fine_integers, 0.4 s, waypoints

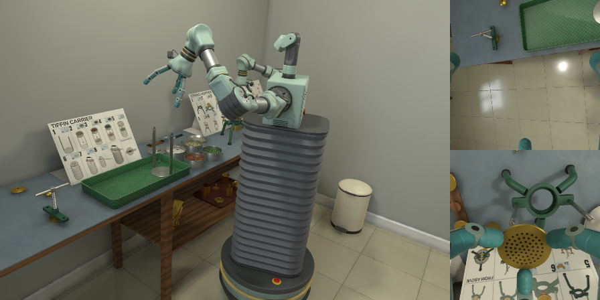R 361 -487 1037, 2 -3 -100, 88 47 1, 49, tips 0 -33 136, 28 16 135, -28 16 135. L 424 498 1261, 47 14 -87, 3 -99 -14, 142, tips 0 82 147, 71 -41 147, -71 -41 147. Base. Camera -127 1678 1564, 23 -90 -38, -96 -28 7
36128,-48688,103678,15955,26649,-213,4917,0,-3298,13579,2774,1629,13522,-2847,1589,13497,42406,49810,126121,-29074,134,-7276,14210,0,8199,14658,7109,-4103,14653,-7106,-4102,14655,0,0,0

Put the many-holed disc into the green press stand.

37438,-44947,101804,15376,27423,-45,3451,0,-2979,13470,2356,1320,13301,-2362,1366,13280,42367,49878,126119,-29088,129,-7289,14210,0,8201,14656,7111,-4104,14652,-7111,-4104,14652,-16,-43,3
